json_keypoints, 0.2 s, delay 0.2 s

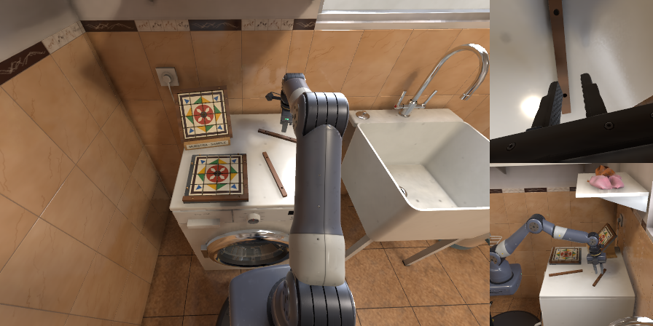R 708 -109 64, 18 -5 -98, 94 -30 19, 26. Base. Camera 20 145 621, 66 -7 -75, -11 -99 0
{"arm": {"points": [686.8, -103.2, 181.8, 686.6, -102.6, 59.6, 730.1, -116.4, 68.3]}, "base": [0.0, 0.0, 0.000]}

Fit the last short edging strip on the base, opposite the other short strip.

{"arm": {"points": [719.3, -84.9, 185.6, 693.2, -70.4, 65.6, 745.6, -99.7, 65.7]}}
